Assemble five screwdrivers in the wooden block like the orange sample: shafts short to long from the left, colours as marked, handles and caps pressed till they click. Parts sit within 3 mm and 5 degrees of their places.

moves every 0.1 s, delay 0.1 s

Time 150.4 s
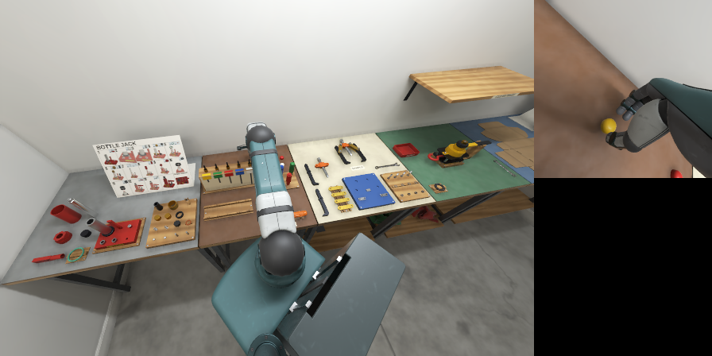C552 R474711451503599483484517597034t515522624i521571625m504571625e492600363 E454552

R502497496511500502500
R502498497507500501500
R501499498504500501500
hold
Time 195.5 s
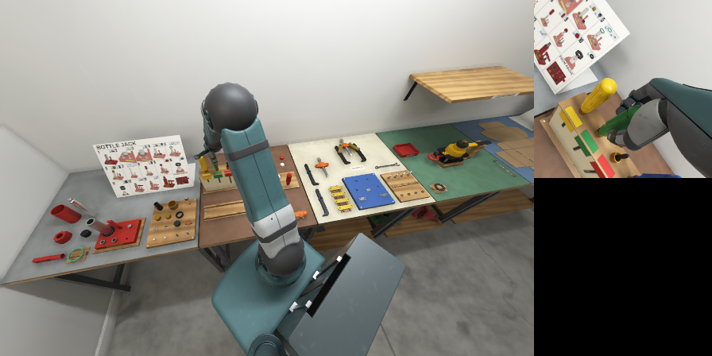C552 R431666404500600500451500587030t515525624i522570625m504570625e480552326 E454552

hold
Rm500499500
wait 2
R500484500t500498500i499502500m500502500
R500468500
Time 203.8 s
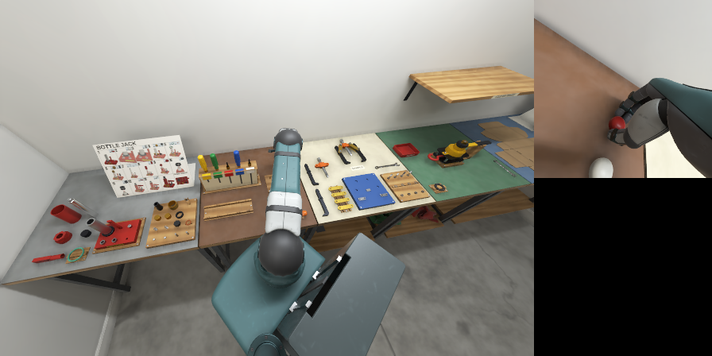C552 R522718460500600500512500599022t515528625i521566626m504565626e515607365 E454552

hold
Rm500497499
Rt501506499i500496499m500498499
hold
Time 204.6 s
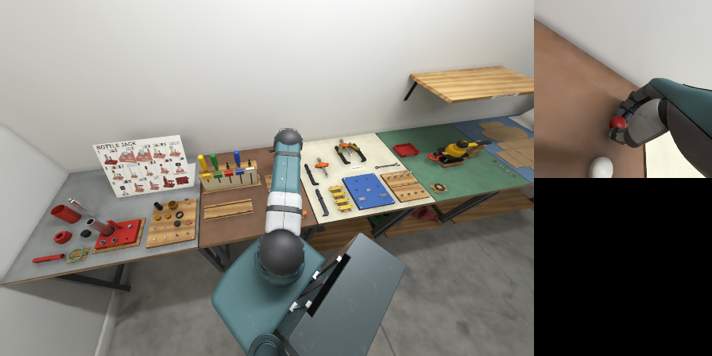C552 R522717459500600500512500599021t515530625i521566625m504566625e515606365 E454552

R502470484
R503468472500501500500
R504468465t501508498i500495499
R504471462499502500500
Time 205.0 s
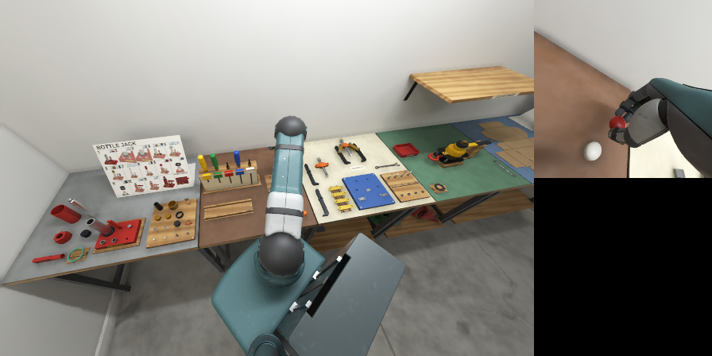C552 R523704451500600501513499599021t515530625i521566625m504566625e515592361 E454552

R504473460t501509497i499494498m500497499
R505474459499502500500
R505474459499502500500t501509498
R505475459499502500500i500494499
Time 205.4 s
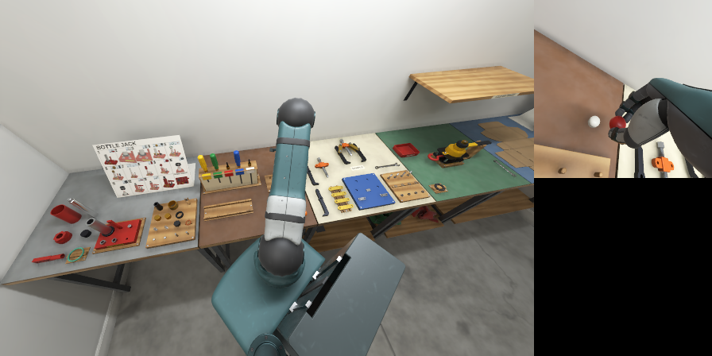C552 R525692433500600501515499599020t515530624i521565625m504566625e516573351 E454552

R505475458499502500500
R505476458499503500500
R505479459
R505483462499502500500
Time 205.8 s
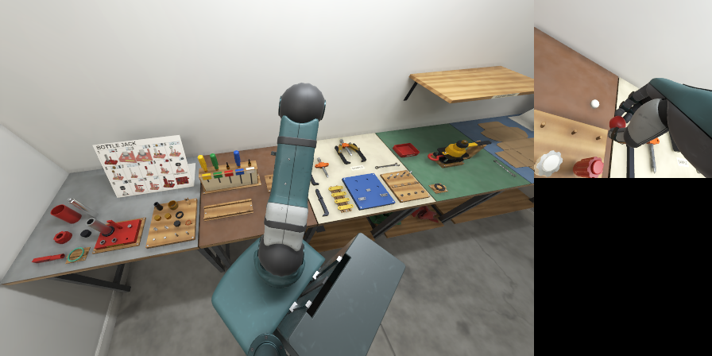C552 R527681415500600501519499598020t515530624i521565626m504565625e516558338 E454552

R504491470499502500500
R503499479499502500500
R502502489
hold
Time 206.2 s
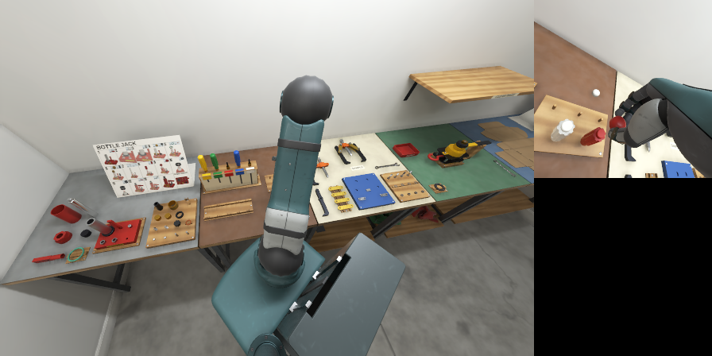C552 R528678403500600500521500598020t515530624i521565626m504565625e516551330 E454552

R500500500500500500500
hold
R500502500
R500513501
R500524501
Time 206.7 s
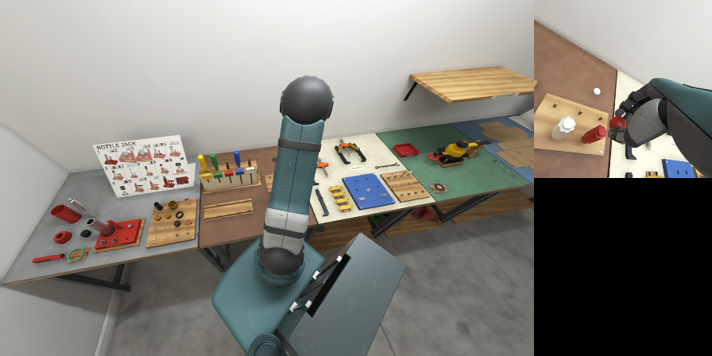C552 R528679403500600500521500598020t515530624i521565626m504565625e516551330 E454552

R500526501
R500522500
R500517499
R500512500
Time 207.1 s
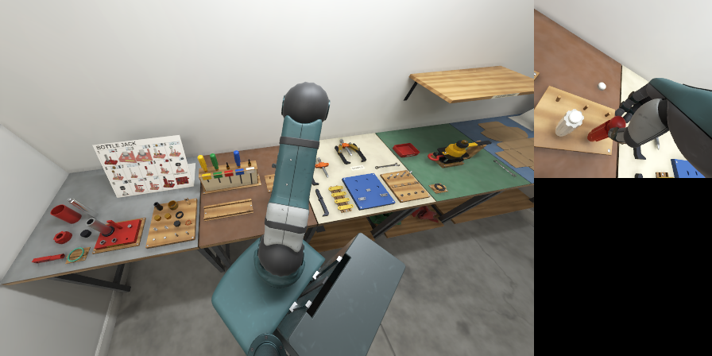C552 R528691403500600500521500598020t515530624i521565626m504565625e518558338 E454552

R500506500
hold
hold
hold
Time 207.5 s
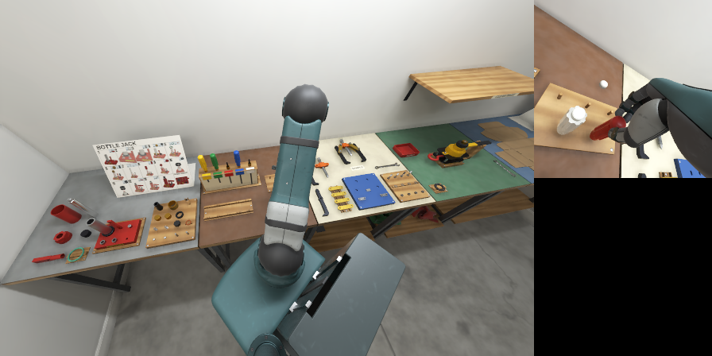C552 R528692404500600500521500598020t515530624i521565626m504565625e518559339 E454552

Rt500507499i500495499m501498500
Rt500502500i500498500m500499500
Rt500499500i500501500m500501500
Rt500497500i500503500m500503500
Rt500496500i500505500m500505500
hold
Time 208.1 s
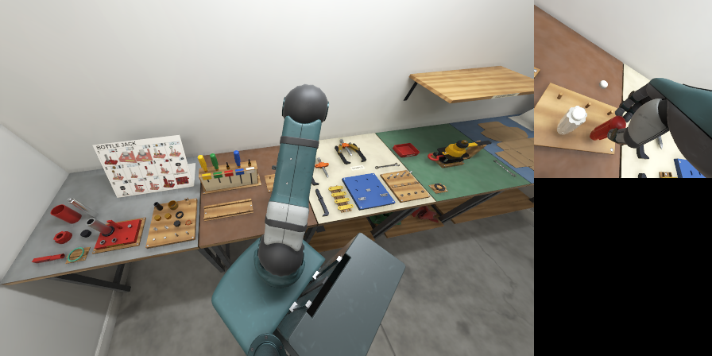C552 R528692403500600500521500598025t515527625i522567626m504568625e518559339 E454552

Rt500497500i500502500m500501500
hold
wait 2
R500501500
R500508500
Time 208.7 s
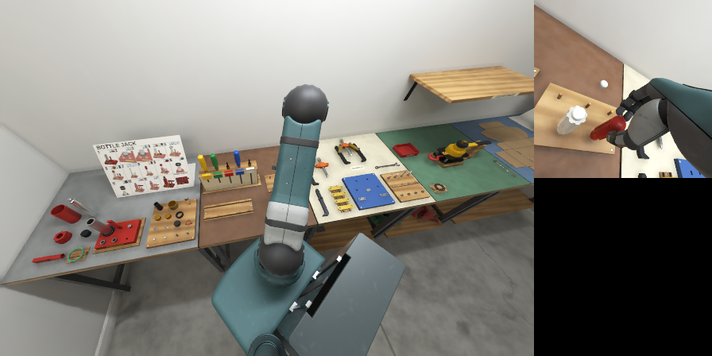C552 R528692403500600500521500598031t515524625i522570626m504570625e518559339 E454552

R500516500
R500518500
R500515500
R500508500
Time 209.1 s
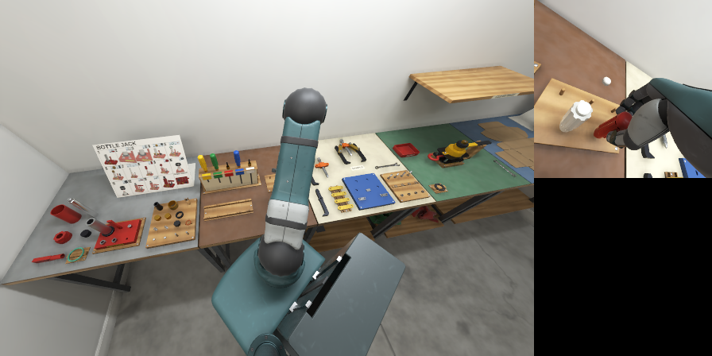C552 R528698403500600500521500598031t515524625i522570626m504570625e519563343 E454552

hold
hold
R500500499t501507499i499494499m500495500
hold
Ri500494500m500495500
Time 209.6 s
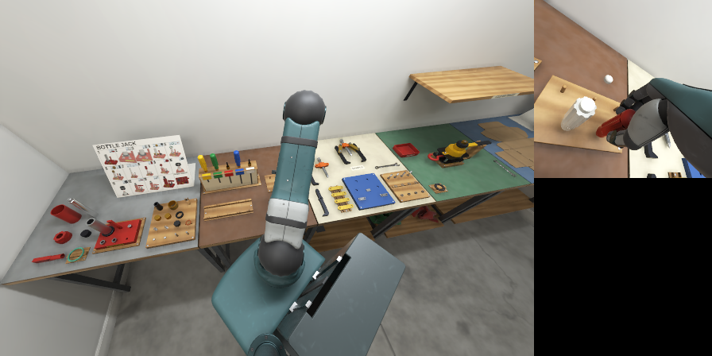C552 R528700403500600500521500598029t515525625i521569626m504569625e519565344 E454552

Rt500499500i500501500m500495500
Rt500505499i500498499m500499499
Rt501515496i499491497m501496498
Rt502520494i500489497m501496498
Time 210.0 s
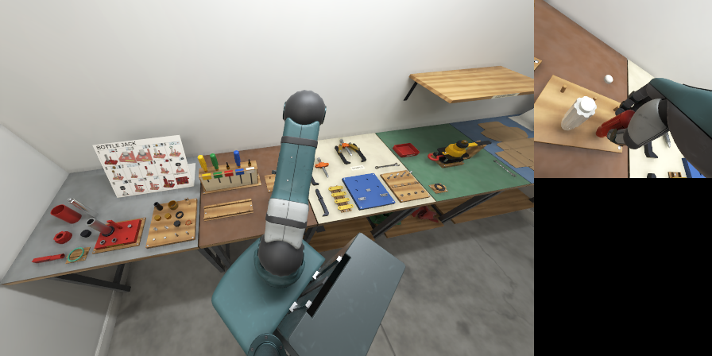C552 R528700403500600500521500598022t515528624i521566625m504565625e519565344 E454552

Rt501517495m500495498
Rt501517495i499489497m500493498
Rt501517495i499488497
Rt502518494
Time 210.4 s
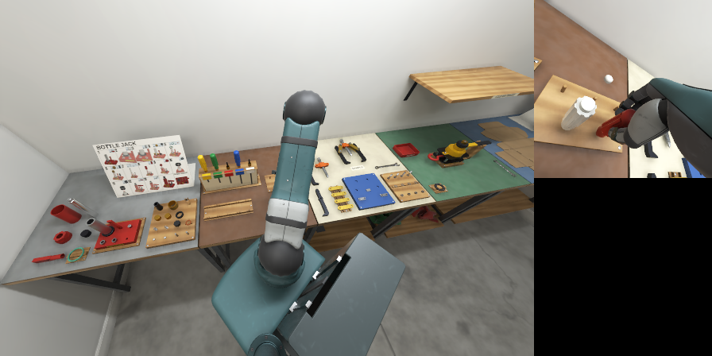C552 R528700403500600500521500598020t515530624i522565625m504565625e519565344 E454552

Rt502519494i499488496
Rm501493497
R500498500t502520493i499487496
R500487500t502521493
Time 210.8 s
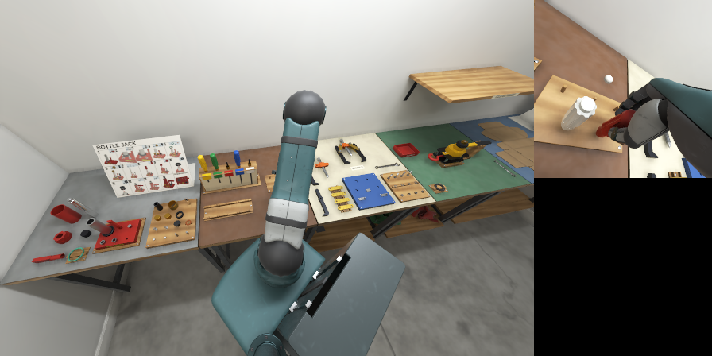C552 R528700403500600500521500598019t515530624i521565625m504564625e519565344 E454552

R500474500
R497462500m500492497
R493454500500499500500t502523492i499485495
R487452500500497500500t503524491
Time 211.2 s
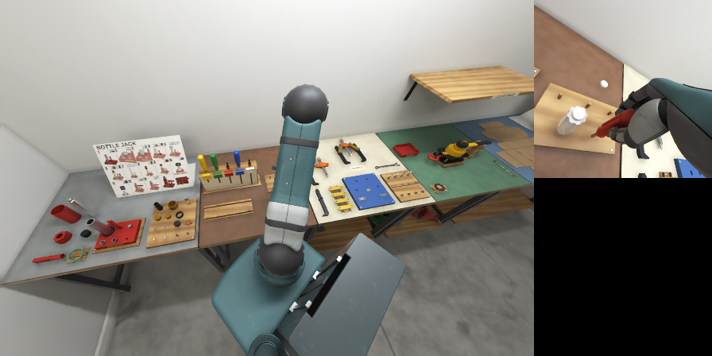C552 R528690403500600500521500598019t515530624i521565625m504564625e518558337 E454552

R480454501500495500500
R473458501499494500500m501491496
R468461502499493500500
R463465502500492500500
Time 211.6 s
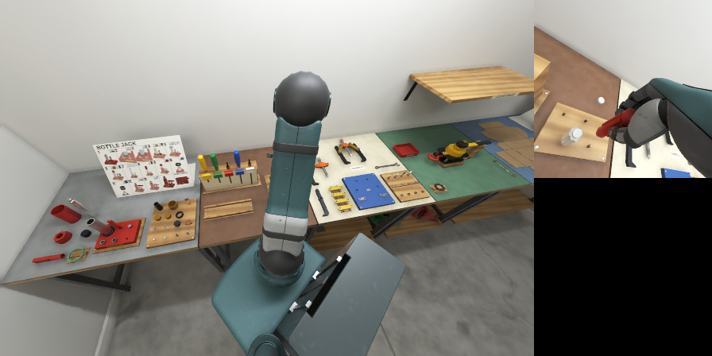C552 R520669404500600500515500599019t516531624i521565625m504564625e512546322 E454552

R460468501500491500500
R457471501500490500500
R455473502500490500500
R455474502500490500500
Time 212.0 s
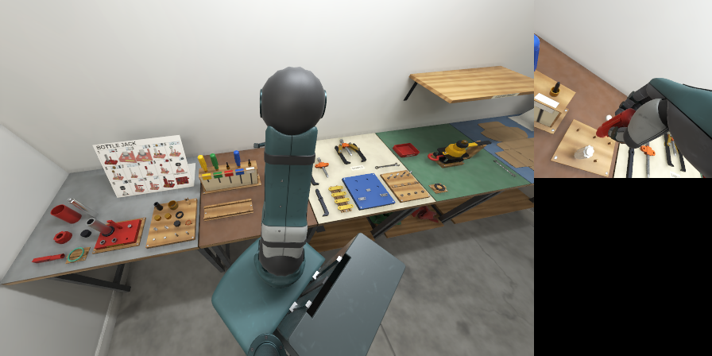C552 R503655404500600500501500600019t516531624i521565625m504564625e506541312 E454552

R454474502500490501500
R454474502500490501500
R454474502500490500500
R454474501500491501500
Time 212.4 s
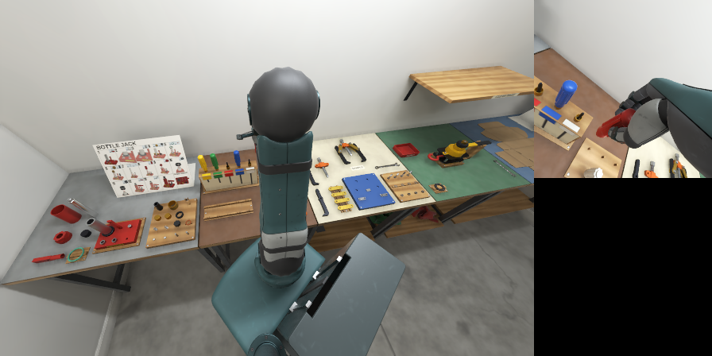C552 R484643405500600500485500599019t516531624i521565625m504564625e502539306 E454552

R453475501500491501500
R452479501500490500500
R451485501500490500500
R453500501500491501500
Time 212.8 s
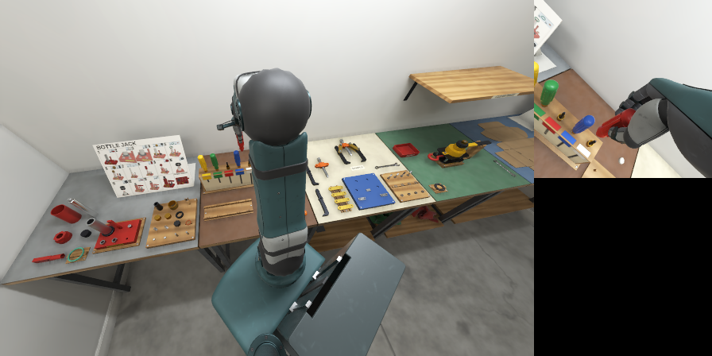C552 R465633406500600500471500596019t516531624i521565625m504564625e499539305 E454552

R457517501500493501500
R468532501500495501500
R481539500500497500500
R491535499500498500500
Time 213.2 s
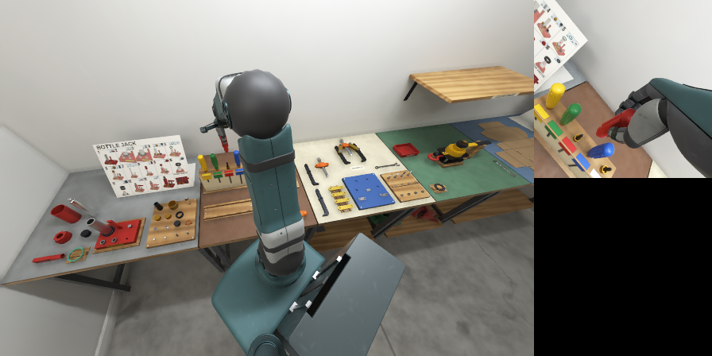C552 R447639407500600500460500592019t516531624i521565625m504564625e493542312 E454552

R497525499
R499513499
hold
hold
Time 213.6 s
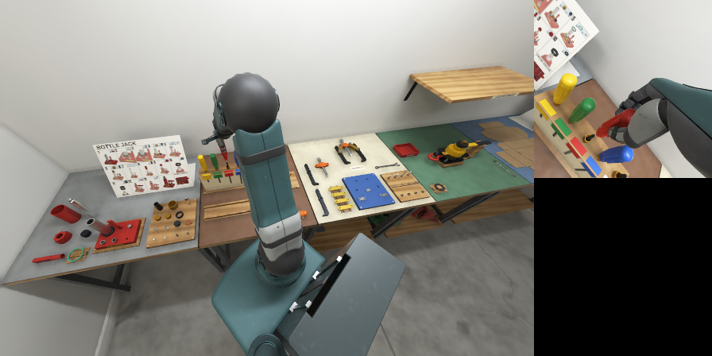C552 R445650406500600500459500591019t516531624i521565625m504564625e490545317 E454552

hold
R501508500
R501515500
R500515500
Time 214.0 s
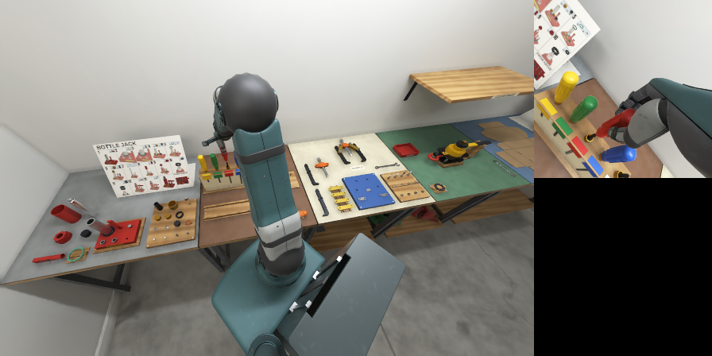C552 R445653406500600500459500591019t516531624i521565625m504564625e489546319 E454552

R500511500
R500505500
hold
hold
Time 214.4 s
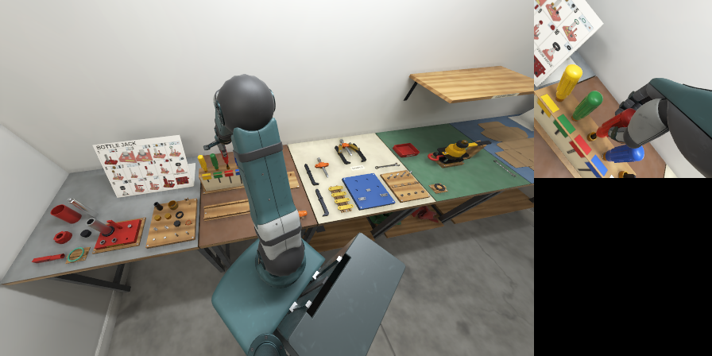C552 R445656406500600500459500591019t516531624i521565625m504564625e488547320 E454552

R500512500
R500522500t501523492
R499522500
R500516500t501518494i499488496m500493497
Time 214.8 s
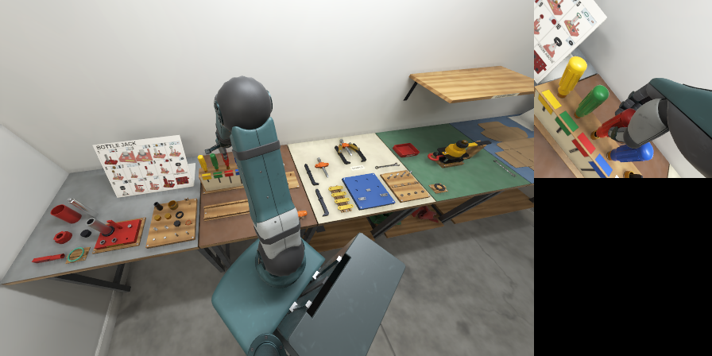C552 R445664406500600500459500591019t515531624i521565625m504564625e486550324 E454552

R500508499t501506498i500496499m500498499
Rt500499500i500501500m500501500
Rt500497500i500503500m500503500
Rt500496500i500505500m500505500
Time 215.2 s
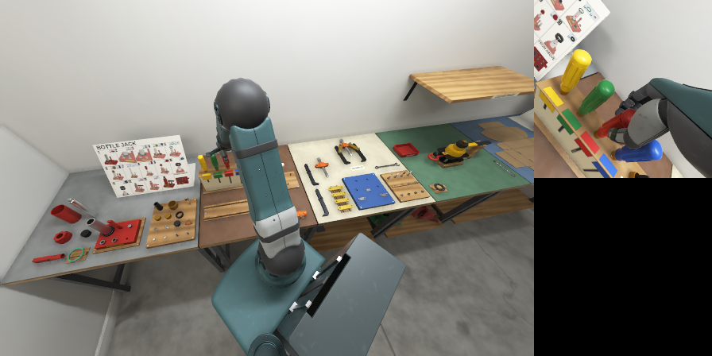C552 R445665406500600500459500591022t515529624i521566625m504565625e486550325 E454552

Rt500494500i500506500m500506500
Ri500503500m500504500
Rt500497500
hold
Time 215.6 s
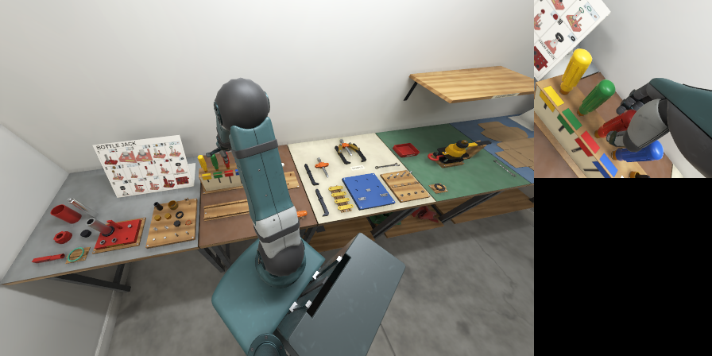C552 R445666406500600500459500591033t515523624i521571625m504571625e486550325 E454552

hold
hold
hold
hold
hold
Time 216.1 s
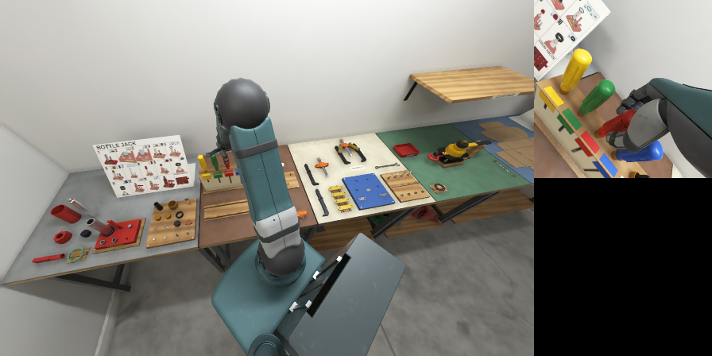C552 R445666406500600500459500591033t515523624i521571625m504571625e486550325 E454552

R500484500t500498500i500502500m500502500
R500468500
R500464499m500501500
R500470499
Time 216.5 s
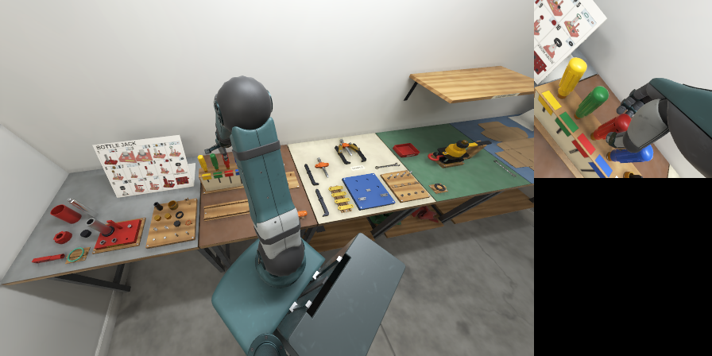C552 R445659406500600500459500591036t515522624i521573625m504573625e488548321 E454552

R500483500
R500494501
hold
Rt500505500i500495500m500494500
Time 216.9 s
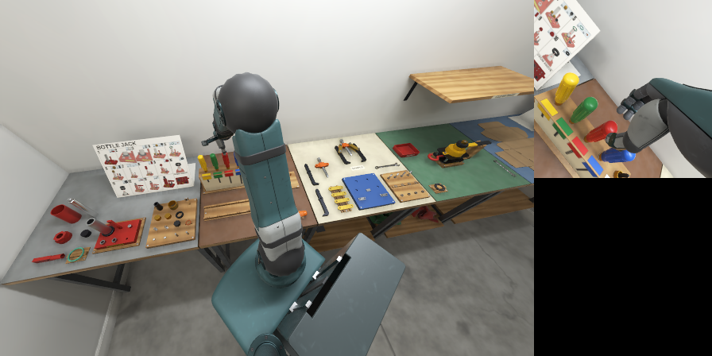C552 R445650406500600500459500591037t515521624i521573625m504573625e489545317 E454552

Rt500511500i500489500m500488500
Rt500511500i500488500m500488500
Rt500510500i500489500m500490500
Rt500503500i500495500
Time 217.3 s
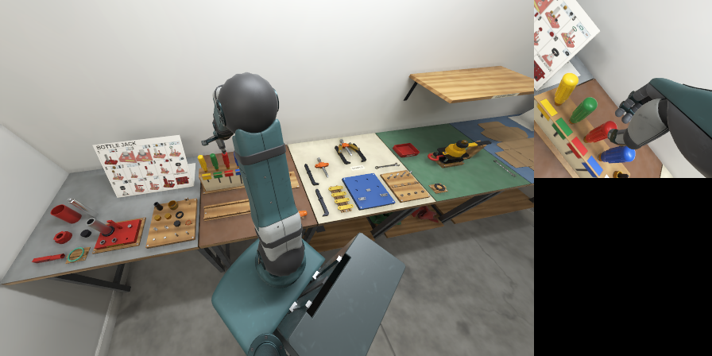C552 R445650406500600500459500591019t515530624i521564625m504563625e489545317 E454552

Rt500502500i500496500
Ri500499500
Rt501510497i499492497m501496498
Rt500503500i500499500m501500500
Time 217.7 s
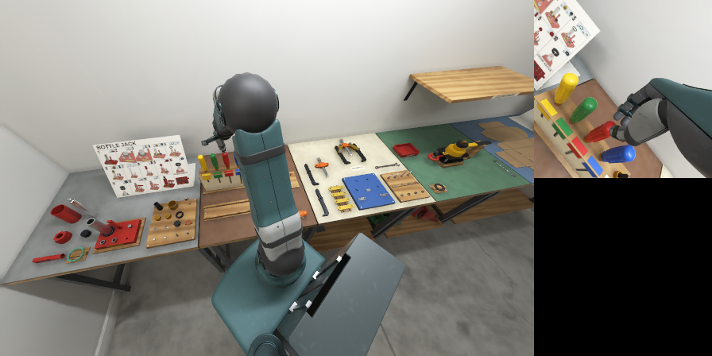C552 R445651406500600500459500591009t515534624i521558626m504558625e489545317 E454552

Rt501510497i499493498m500496499
R500501500t502519492i499487495m500493497
R500506500t499497502i500503501m500501501
R500512500t499493503
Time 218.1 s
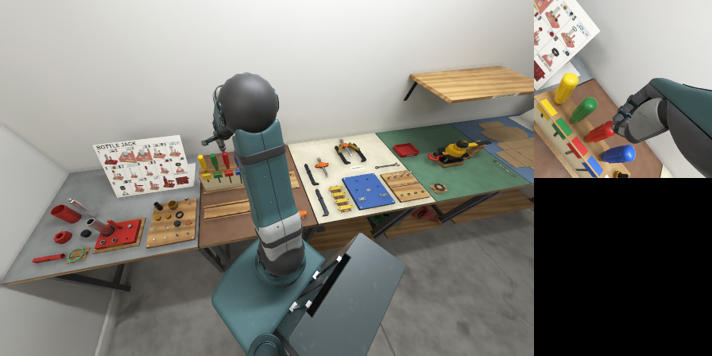C552 R445651406500600500459500591000t516543622i520552624m504553624e489545317 E454552

R500514500
R500514499
R500515499m499504502
R500518498m499506503
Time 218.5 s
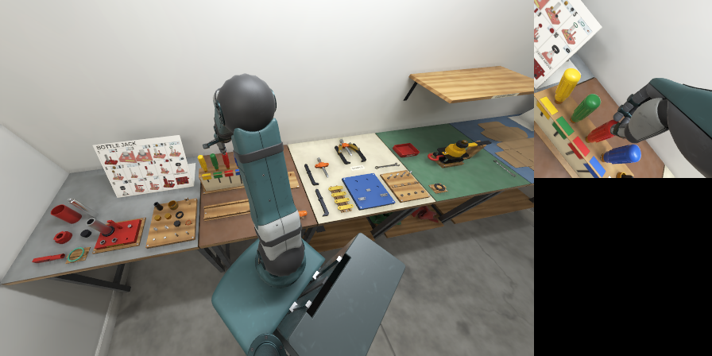C552 R445655407499600501459499591004t515536625i521557625m505553622e488547320 E454552

R500518498t501500500m499507505
Rm500508505
Rm500508506
Rm500509507
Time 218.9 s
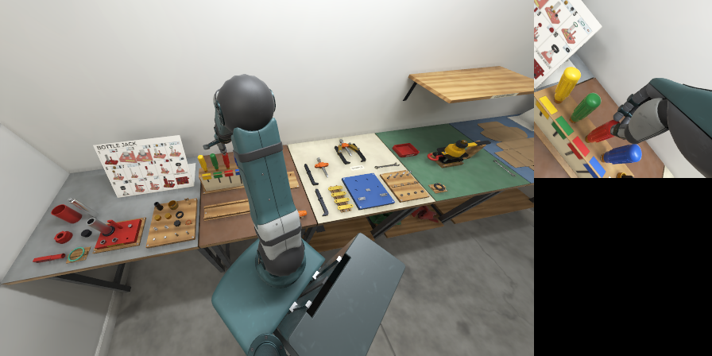C552 R445655408499600501459498591004t514536624i521557626m504553622e488547321 E454552

R499515498t502496500i500504500m499514507
R499504498t502495500m499516507
R502491499t502492500i500506500m499521507
R514482505499503500500t500486500i500511500m499529505
R527480513500507500500t499490500i500510500m500513500
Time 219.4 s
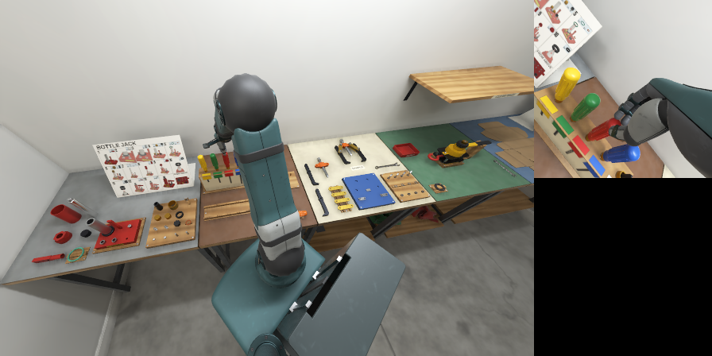C552 R446653406500600500459500591017t516532624i521561625m504566627e489546318 E454552

R538492518500509500500t499494500m501500497
R544507521500510500500m501492497
R545515523500510500500m500493498
R546518522500510500500
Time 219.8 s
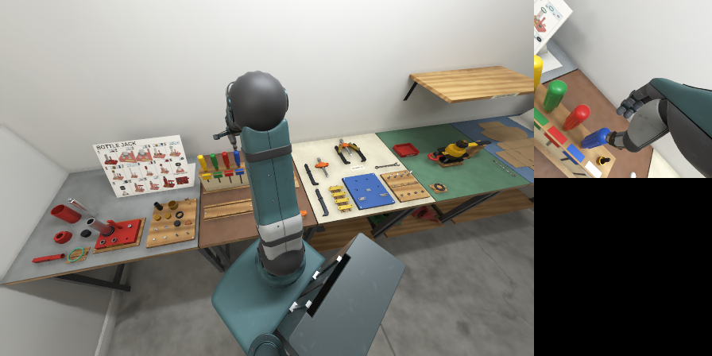C552 R463651415500600500472500596035t515522624i521571625m504574626e495546321 E454552

R546520521500509500500
R546521521501509500500
R546521521501509500500
R546521521500509500500
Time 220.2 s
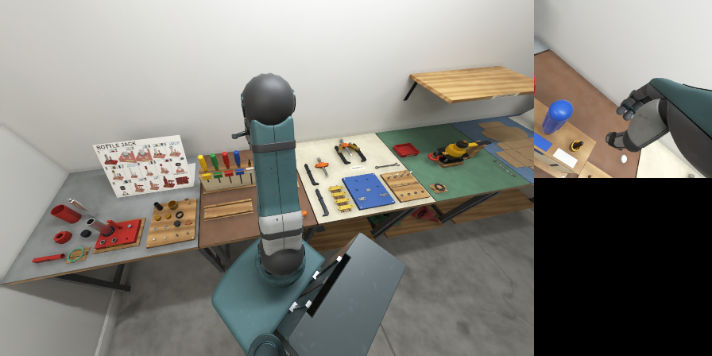C552 R480659423500600500485500599034t515522624i521571625m504572625e498550328 E454552

R546521521500508500500
R545521521501508499500
R544523520501508500500
R542527519500508500500
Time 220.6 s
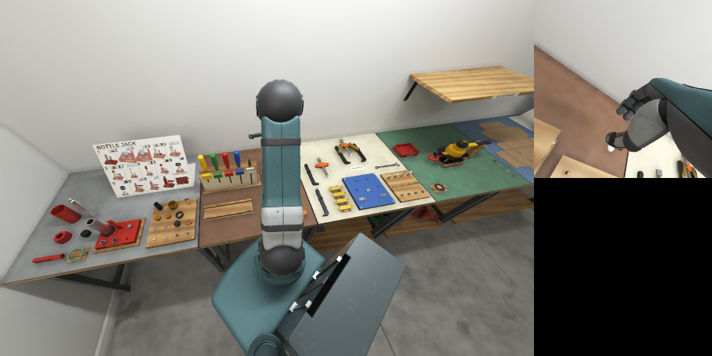C552 R499668432500600500498500600034t515522624i521571625m504571625e505557338 E454552

R538532517500506500500
R534537515501505499500
R529541513501505500500
R524545510500504500500
